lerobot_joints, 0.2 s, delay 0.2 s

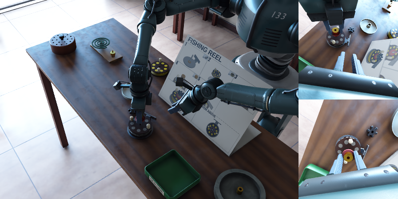R joints 86 21 -105 66 -87 73 -92, 562 -127 79, 1 0 -100, -67 -74 -1, 34. L joints 89 25 -110 103 -109 32 -161, 460 -51 123, 23 -59 -77, -93 -36 0, 22. Torso joints 443. Base. Camera 1029 544 949, -44 -58 -69, -80 60 0
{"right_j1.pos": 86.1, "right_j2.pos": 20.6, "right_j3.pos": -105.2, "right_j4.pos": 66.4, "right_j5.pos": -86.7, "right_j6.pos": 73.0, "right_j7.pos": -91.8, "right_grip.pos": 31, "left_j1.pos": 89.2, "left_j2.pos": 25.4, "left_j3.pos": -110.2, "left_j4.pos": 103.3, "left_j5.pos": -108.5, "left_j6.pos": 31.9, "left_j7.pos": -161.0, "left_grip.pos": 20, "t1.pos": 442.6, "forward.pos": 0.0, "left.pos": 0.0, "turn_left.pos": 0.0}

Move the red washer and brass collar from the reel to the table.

{"right_j1.pos": 89.5, "right_j2.pos": 27.7, "right_j3.pos": -106.4, "right_j4.pos": 79.6, "right_j5.pos": -87.5, "right_j6.pos": 73.1, "right_j7.pos": -98.0, "right_grip.pos": 0, "left_j1.pos": 89.3, "left_j2.pos": 25.4, "left_j3.pos": -110.1, "left_j4.pos": 103.3, "left_j5.pos": -108.3, "left_j6.pos": 31.9, "left_j7.pos": -161.2, "left_grip.pos": 20, "t1.pos": 441.1, "forward.pos": 0.0, "left.pos": 0.0, "turn_left.pos": 0.0}
